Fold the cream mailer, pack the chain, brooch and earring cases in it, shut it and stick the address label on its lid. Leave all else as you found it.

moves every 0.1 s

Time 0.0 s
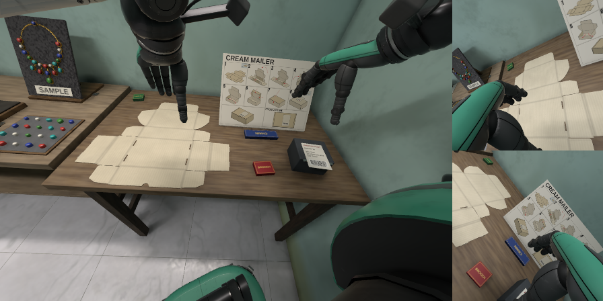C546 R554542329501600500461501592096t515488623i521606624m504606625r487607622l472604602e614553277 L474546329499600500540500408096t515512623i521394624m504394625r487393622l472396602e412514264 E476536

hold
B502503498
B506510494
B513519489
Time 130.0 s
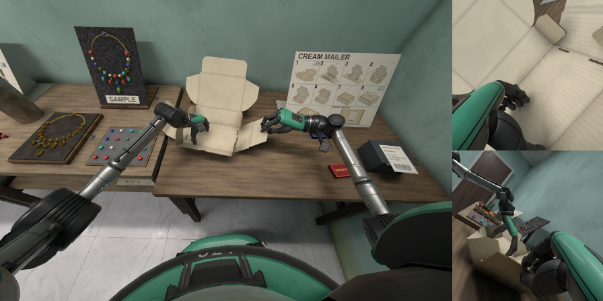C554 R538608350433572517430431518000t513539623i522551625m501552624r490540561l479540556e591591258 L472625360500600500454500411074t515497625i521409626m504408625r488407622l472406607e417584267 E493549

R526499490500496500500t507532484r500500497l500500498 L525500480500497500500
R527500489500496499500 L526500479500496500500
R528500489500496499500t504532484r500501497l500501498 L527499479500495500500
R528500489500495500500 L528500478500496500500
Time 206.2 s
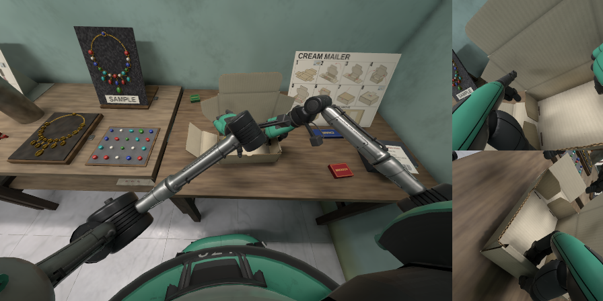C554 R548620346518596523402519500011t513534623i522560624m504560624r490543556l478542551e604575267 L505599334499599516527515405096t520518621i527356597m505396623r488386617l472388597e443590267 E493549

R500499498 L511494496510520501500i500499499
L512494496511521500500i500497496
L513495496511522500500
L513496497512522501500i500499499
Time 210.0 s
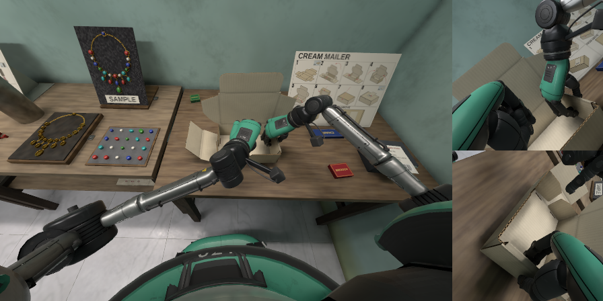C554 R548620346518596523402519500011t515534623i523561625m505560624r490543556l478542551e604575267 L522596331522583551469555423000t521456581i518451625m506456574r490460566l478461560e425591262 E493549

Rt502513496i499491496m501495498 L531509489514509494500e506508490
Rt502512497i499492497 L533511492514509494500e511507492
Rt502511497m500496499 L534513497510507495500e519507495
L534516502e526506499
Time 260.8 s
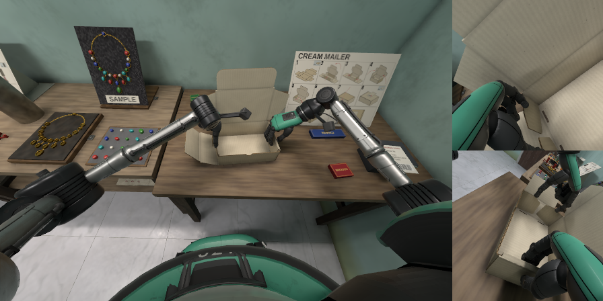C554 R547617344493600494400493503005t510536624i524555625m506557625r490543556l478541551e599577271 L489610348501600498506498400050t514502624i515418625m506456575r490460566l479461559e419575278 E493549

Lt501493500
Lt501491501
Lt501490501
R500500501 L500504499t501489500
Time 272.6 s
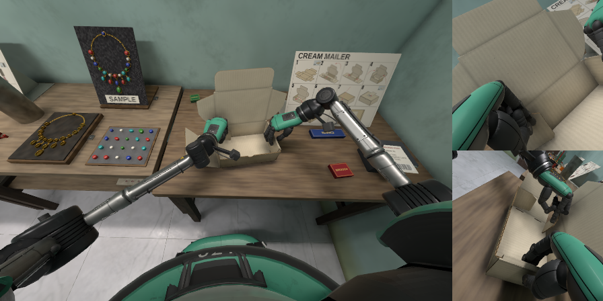C554 R547618344493600494400493504001t508538623i523553624m507556624r490543556l478541551e599577271 L499615357523583552482556419000t521456580i518454624m506457574r490460566l478461560e415589259 E493549

L479497476494499498500i499496502e474492487
L474498481493502497500i499497501e468487489
L470499487492504497500
L471499489492505498500
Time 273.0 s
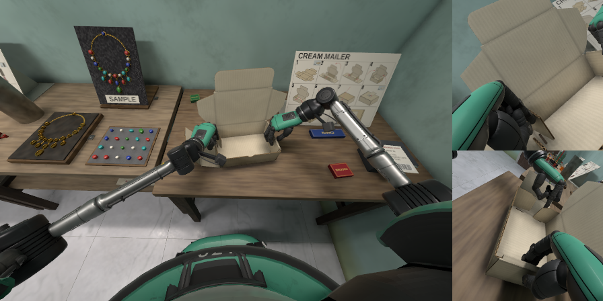C554 R547618344493600494400493504001t508538623i523553624m507556624r490543556l478541551e599578271 L490614347525586544484549414000t521456580i517451625m506457574r490460566l478461560e403584254 E493549

L482500482493504499500i500501500
L494501473494502500500
L503501470494501501500
Ri498489495m497477485 L508501476494500502500
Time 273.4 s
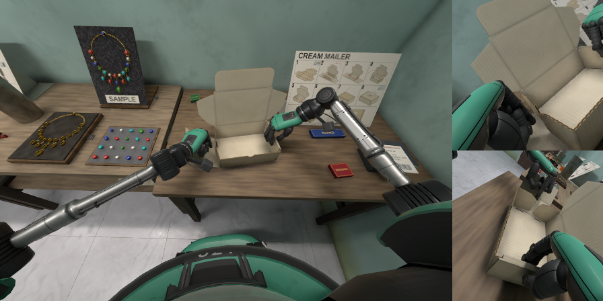C554 R547618344493600494400493504001t508538623i523553624m507556624r490543556l478541551e599577271 L484615336528590534480540411000t521456580i517453624m506457574r490460566l478461560e395580249 E493549

L516501490493500503500
L522499502492501504500
L525498505491502505500e521500529
Ri497491496 L526499502491502506500e522500528
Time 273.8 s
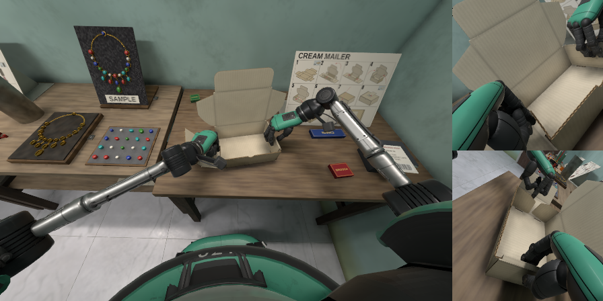C554 R547618344493600494400493504001t508538623i524553624m507556624r490543556l478541551e599577271 L492615334523594523477528407000t521456580i517453624m506457574r490460566l478461560e401582256 E493549

L525499497491502507500e524501525
L523500492491502507500e523502521
L520500490492501506500e520501516
L516500490494501504500
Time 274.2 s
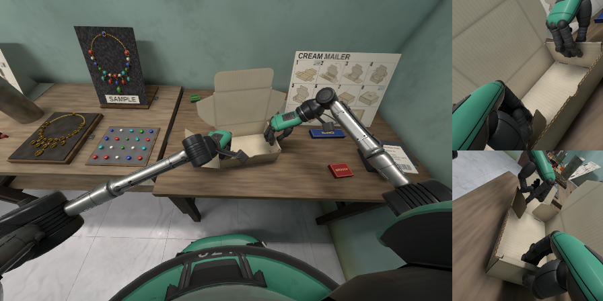C554 R547618344493600494400493504001t508538623i524553624m507556624r490543556l478541551e599577271 L501615331515598510473514405000t521456580i517453624m506457574r490460566l478461560e411582265 E493549

Ri497490495m497476484 L509499494497501502500i500498501
hold
hold
L497498502501500499500
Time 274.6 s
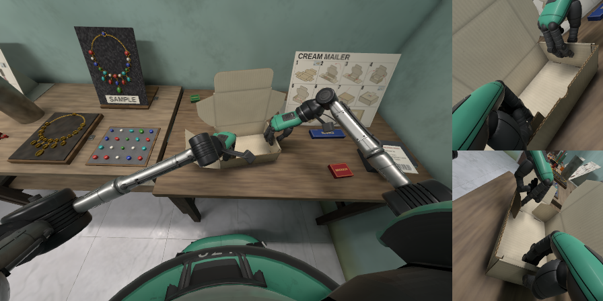C554 R547618344493600494400493504001t507538623i522553624m507556624r490543556l478541551e599578271 L504615329513599508472511405000t521456580i517451625m506457574r490460566l478461560e413582267 E493549

L489493508504499497500
L482486512507498495500i500501500
L481476510507498495500
L484471509507498496500
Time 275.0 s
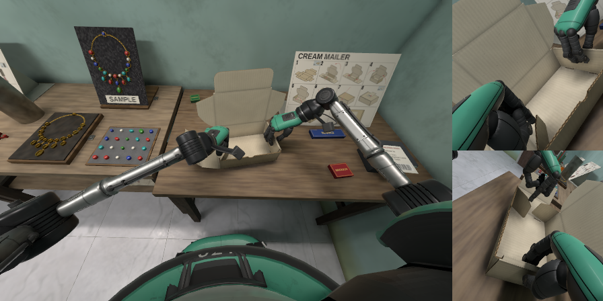C554 R547618344493600494400493504001t507538623i522553624m507556624r490543556l478541551e599578271 L498609333518597516475520405000t521456580i517452625m506457574r490460566l478461560e407581264 E493549

L486476513509496499500
L486486519511493502500
L487495524512490504500e503502502
L488502527513489505500e508504503
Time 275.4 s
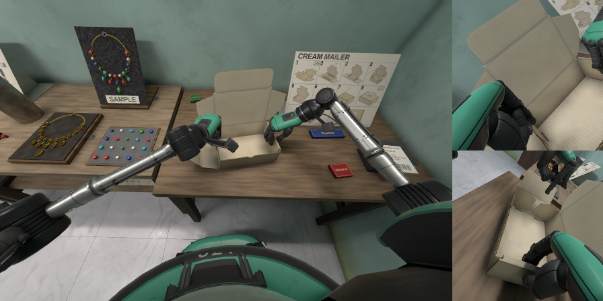C554 R547618344493600494400493504001t507538623i522553624m507556624r490543556l478541551e599578271 L491602341514594532484534407000t521456580i517452624m506457574r490460566l478461560e406580264 E493549

Rt507535481i499490496m497475483 L489504528513488505500e512507503
L491504523511490505500
L495503513507494503500
Ri498491497
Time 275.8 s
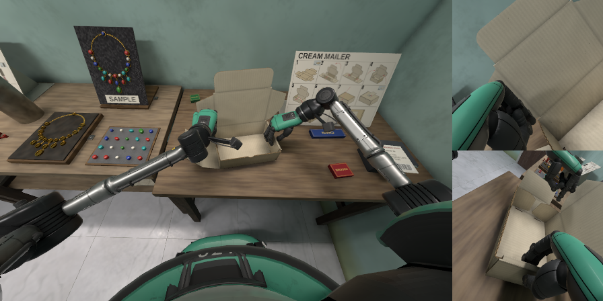C554 R547618344493600494400493504001t507538623i523553624m507556624r490543556l478541551e599577271 L487603351503588547493547412000t521456580i517452624m506457574r490460566l478461560e409582264 E493549

hold
hold
R500501499t506532484i499493497m498477485 L501508496499499500500
R500500499t504525489i500497499m498480487l500501500 L501516492
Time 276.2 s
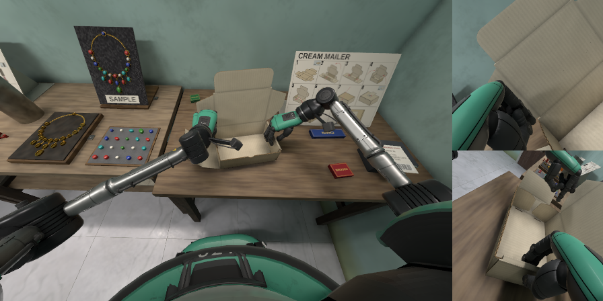C554 R547618344493600494400493504001t507538623i523553624m506556624r490543556l478541551e599577271 L487604350503588547494547412000t521456580i517452624m506457574r490460566l478461560e410583264 E493549

Rt503519493i500499499m499484490 L500516493499499500500
Rt502515495m499486493 L500510497
Rt503512496i499500500m502488494 L501507498
Rt506511497i500501500m504489495 L501505497
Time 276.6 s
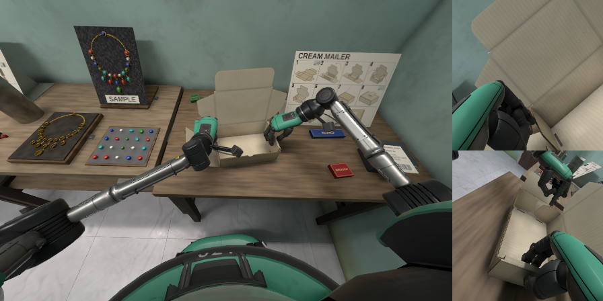C554 R547618344493600494400493503003t505537623i523554624m504557624r490543556l478542551e599577270 L487610348503589546495546412000t521456580i517452624m506457574r490460566l478461560e410585262 E493549

R500500500t505509498m501491496 L501504496
Rt504508498i500499500 L500504496
Rm499492496 L500505495500500500500
R500500500t503508498i500499500m500492497 L501506495i500501500
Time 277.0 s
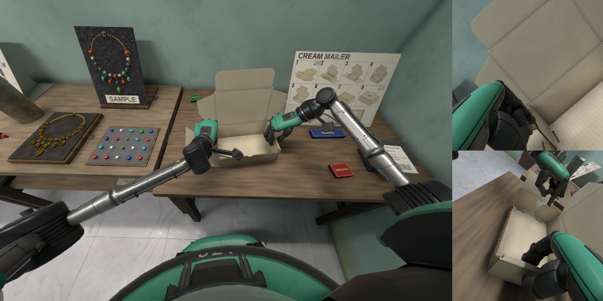C554 R547618344493600494400493503004t508537623i523555625m506557625r490543556l478542551e599577271 L488610347503588547495547412000t521456580i517451625m506457574r490460566l478461560e410585260 E493549

hold
Rt503507498
Rt503507498 Li500503499
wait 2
Rm499493497
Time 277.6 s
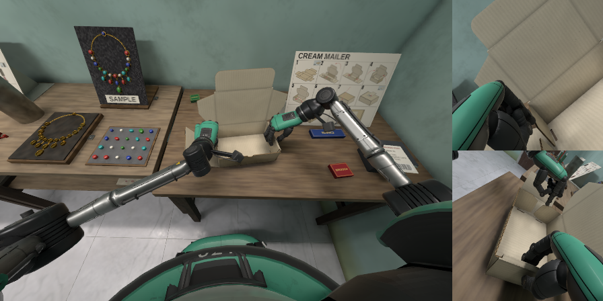C554 R547617344493600494400493503004t508537623i524555625m507557625r490543556l478542551e599577271 L488611346503588547495547412000t521456580i517452625m506457574r490460566l478461560e410586260 E493549

hold
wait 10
Li500499500
hold
hold
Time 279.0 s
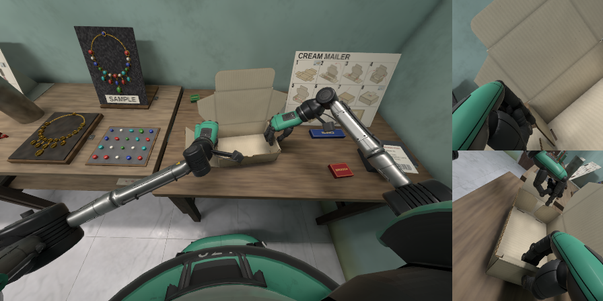C554 R547617344493600494400493503004t508537623i524555625m507557625r490543556l478542551e599577271 L488611346503588547495547412000t521456580i517452624m506457574r490460566l478461560e410586260 E493549

Li499498501
Li499497501
Li500499500
L499498502i500501500
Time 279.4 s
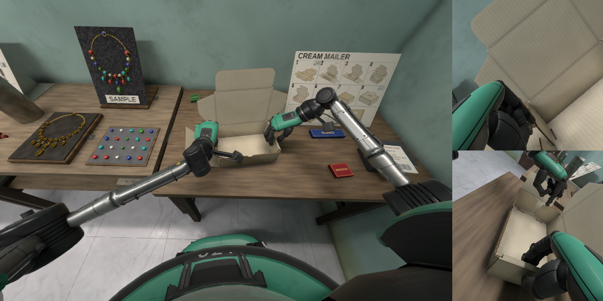C554 R547617344493600494400493503004t508537623i524555625m507557625r490543556l478542551e599577271 L488611346503588547495547412000t521456580i517451625m506457574r490460566l478461560e410586260 E493549

L500492503500500500500
L501490507500501500500e499494507
L501493512500503500500
L500499512
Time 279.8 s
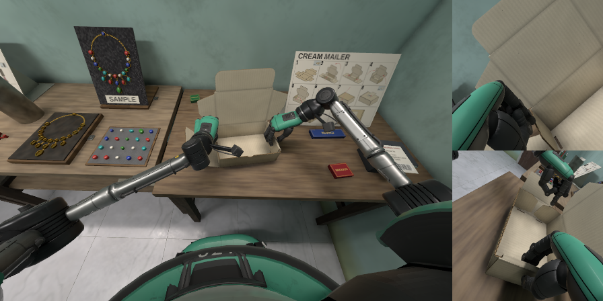C554 R547618344493600494400493503004t509536624i524555625m507557625r490543556l478542551e599577271 L488608349504588547493547412000t521456580i517452624m506457574r490460566l478461560e410584262 E493549

L500504508
L500506504500501500500
L500506501
L499505500
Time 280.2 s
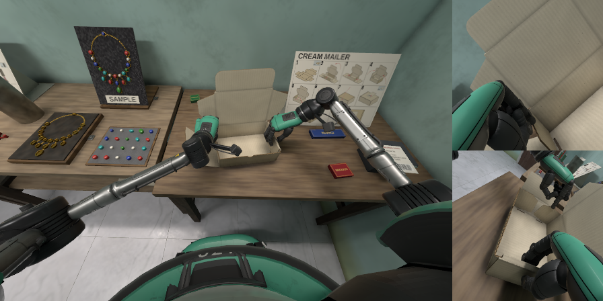C554 R547618344493600494400493503005t509536624i524555625m507557625r490543556l478542551e599577271 L488610351504588547492547412000t521456580i517452625m506457574r490460566l478461560e410584263 E493549

hold
hold
L500504500
hold
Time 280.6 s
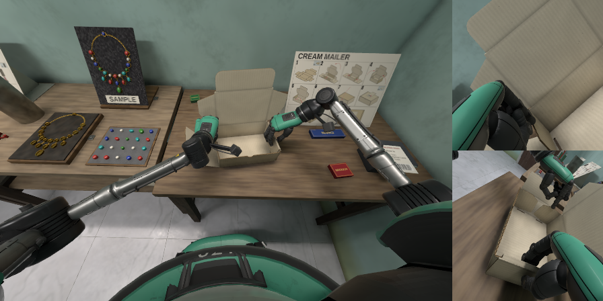C554 R547618344493600494400493503005t509536624i524555625m507557625r490543556l478542551e599577271 L488610351505588547492547412000t521456580i517452625m506457574r490460566l478461560e410584263 E493549

hold
L500506498
L500508497
L500509496
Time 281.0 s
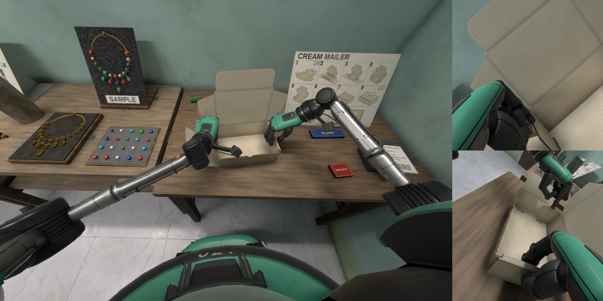C554 R547618344493600494400493503005t508536624i524555625m507557625r490543556l478542551e599577271 L488610351505588548492548413000t521456580i517450625m506457574r490460566l478461560e410584263 E493549

L500510495
L500510494
L500510495
L500509497i501505498
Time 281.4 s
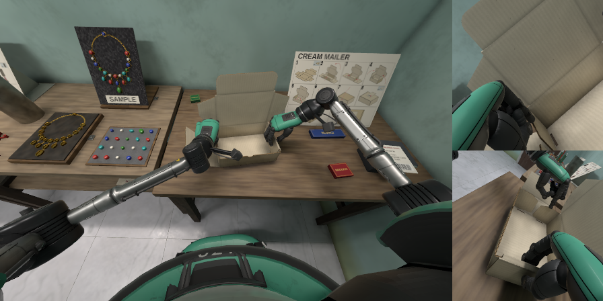C554 R547618344493600494400493503005t508536624i524555625m507557625r490543556l478542551e599578271 L489611349505588548492548413000t521456580i517449626m506457574r490460566l478461560e410585261 E493549

Li501506498
hold
Li502509497
Li501506498
Li501506498
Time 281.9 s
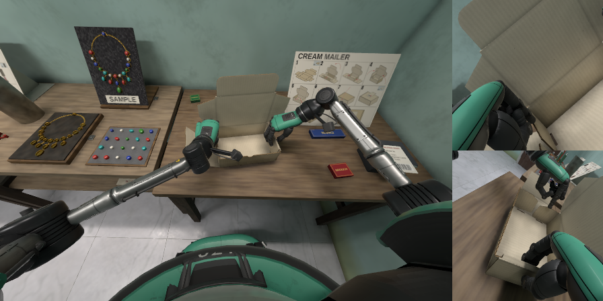C554 R547618344493600494400493503005t508536624i524555625m507557625r490543556l478542551e599577271 L489611348505588548492548413000t521456580i517450625m506457574r490460566l478461560e410585261 E493549

L499506499i501506498
L500500499499500500500i501507498
L501492498
L502490488e496498499
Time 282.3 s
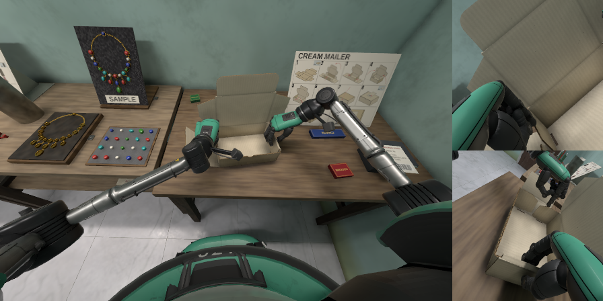C554 R547618344493600494400493503005t509536624i524555625m507557625r490543556l478542551e599577270 L489609347505588547492547412000t521456580i518456623m506457574r490460566l478461560e410585261 E493549

L502491477i500499500e493500494
L502496470i499498501e494503490
L503498468i499496502e495504488
L503499469e496504488
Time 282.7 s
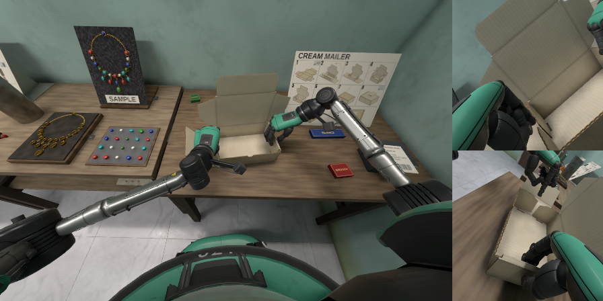C554 R547617344493600494400493503005t509536624i524555625m507557625r490543556l478542551e599577270 L490607334505588547492547412000t521456580i517453624m506457574r490460566l478461560e407586257 E493549

L503502472499500500500
L502506483
L501509494
L500510500
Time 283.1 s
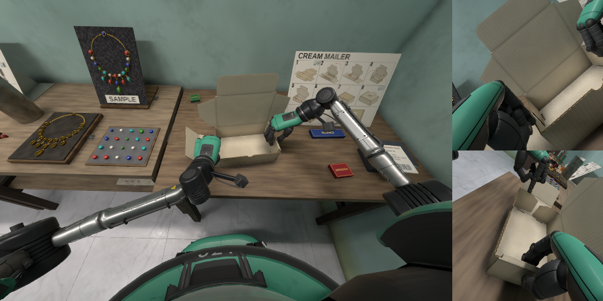C554 R547617344493600494400493503005t509536624i524555625m507557625r490543556l478542551e599577271 L491610329505588547492547412000t521456580i517454624m506457574r490460566l478461560e406587253 E493549

L500508501
L499508502i500498501
L499509504
L499510506
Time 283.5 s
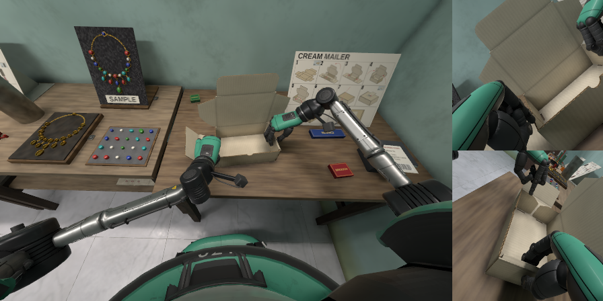C554 R547618344493600494400493503005t509536624i524555625m507557625r490543556l478542551e599577271 L491611329505588547492548412000t521456580i517450625m506457574r490460566l478461560e407587253 E493549

L499509505
L499508503
Li500503499
Li500503499
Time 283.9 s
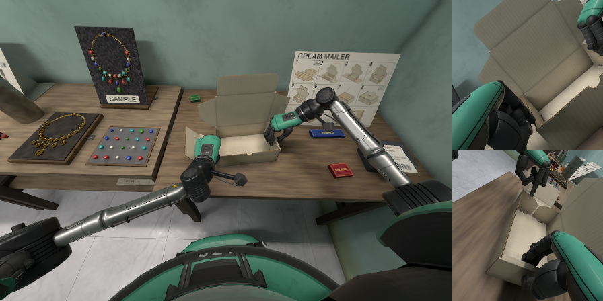C554 R547618344493600494400493503005t509536624i524555625m507557625r490543556l478542551e599577271 L491611331505588548492548413000t521456580i517450625m506457574r490460566l478461560e407587254 E493549

Li500503499
Li500503499
Li500503499
Rt503511497i499498499m499491496r500500501l501499501 Li500504499
Rt504523491i498492497m498486492r500499502l501499502
Rt507536482i497486494m498480488l501499501
Rt508537480i497486493m499478486r500500499
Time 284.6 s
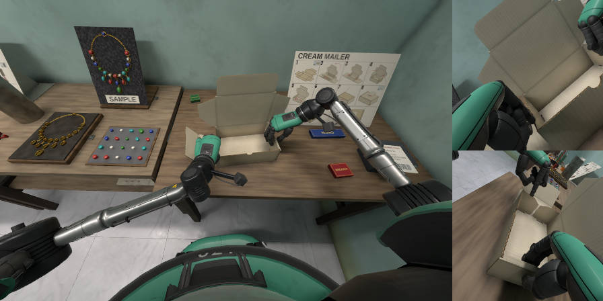C554 R547618344493600494400493503002t508538623i523553624m505556625r490542558l478541552e599578271 L491611331505588548492548413000t521456580i517451625m506457574r490460566l478461560e407587254 E493549

Rt509537480l500501499 L499506501
Rm499478486 L499494500i501504498
Rt509536481i498486494 L498481500499501500500i501505498e496494506
R499501500500500498500 L490470501500506501500i500502499e483484506
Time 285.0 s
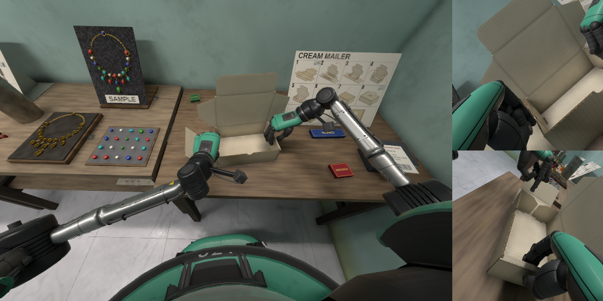C554 R547618344493600494400493503002t507538623i522554624m506556625r490543556l478542551e599577270 L490608330505588547492547412000t521456580i518455623m506457574r490460566l478461560e406586254 E493549

R499502500501500495500 L479469500499511502500i499498501e468473501
R499502499501500494500 L466478499498517504500i499497501
R499503499501500494500 L456486499497521505500
L450493498496523505500
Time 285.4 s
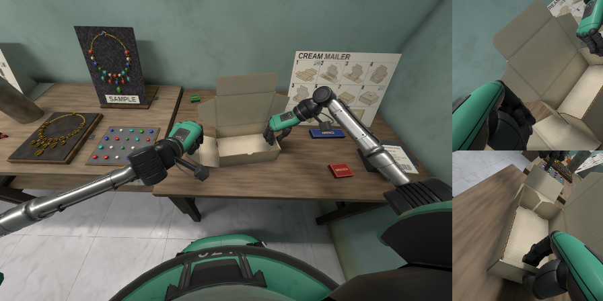C554 R547618344501600496400501504002t507538623i522553624m506556624r490543556l478542551e600577271 L475598330511590542465543417000t521456580i517453624m506457574r490460566l478461560e388571251 E493549

R500503500 L450497497496523505500i500501500
L455501497497521504500i500502500
L460504497497519503500i500500501
L464506497497517503500
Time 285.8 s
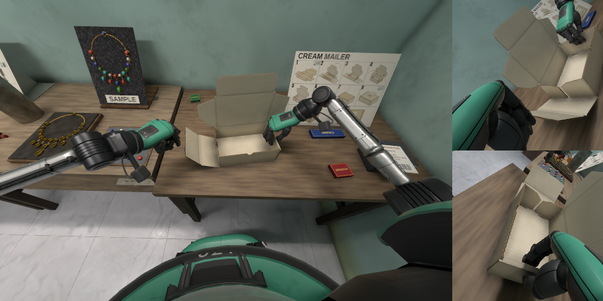C554 R547618344501600496400501504002t507538623i522553624m506556624r490543556l478542551e600577271 L457599328516593533439535429000t521456580i517453624m506457574r490460566l478461560e374549239 E493549

Rt508536481i499487494m498478486r500501499 L469508496498515503500
L474510495498513503500
L477511494498512503500
Ri497489495 L486507496499508502500
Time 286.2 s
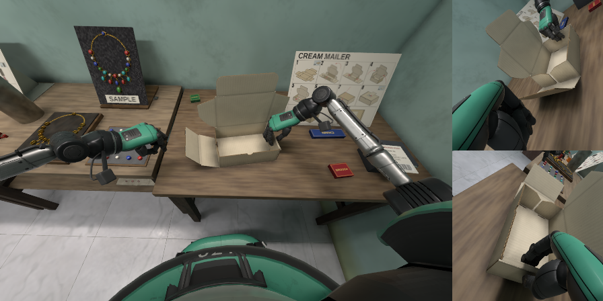C554 R547618344501600496400501504001t508538623i524553624m507556624r490543556l478542551e600577271 L446603325518595527425531441000t521456580i517453624m506457574r490460566l478461560e372541234 E493549

hold
L500500500500501500500
hold
hold
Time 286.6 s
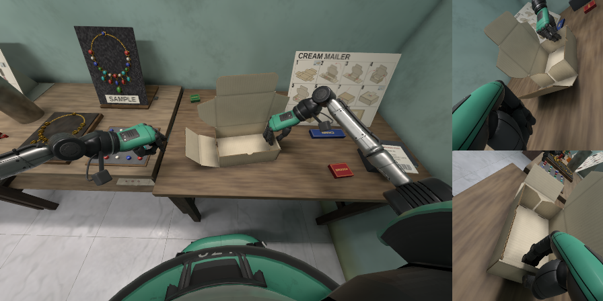C554 R547618344501600496400501504001t507538623i522553624m507556624r490543556l478542551e600577271 L446603324518595527424531443000t521456580i517453624m506457574r490460566l478461560e372541234 E493549

hold
Lt500500506i499492502m500500503
Lt498507527i498476505m499497520
Lt496529542i500457503m498476541
Lt495552534i504456500m499453543l501500500
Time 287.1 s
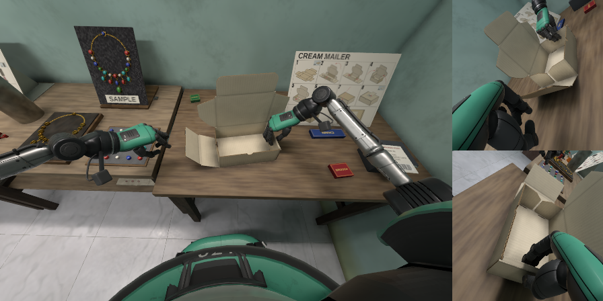C554 R547618344501600496400501504002t507538623i522553624m507556624r490543556l478542551e600577271 L446603324518595527424531443025t518473618i517422629m505444609r490460566l478461560e372541234 E493549

Lt497545515i507466496m501444527
Lt498528500i505480496m501468509
Rt506536481i499489495m497477485 Li503490497m501482500
Lt500504499
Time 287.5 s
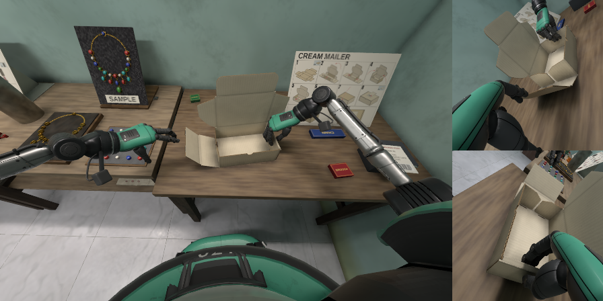C554 R547618344501600496400501504001t507538623i523553624m507556624r490543556l478542551e600577271 L446603324518595527424531443096t515511623i523395624m506397626r490460566l478461560e372541234 E493549

L501501500t500497501i501503501m501501499
Ri498491496 L502507501502500497500t500491501i501510501m501510500
L503515502504500494500t500488501i500514501m500512500
L503520503505500493500t500488500i500511500m500512500
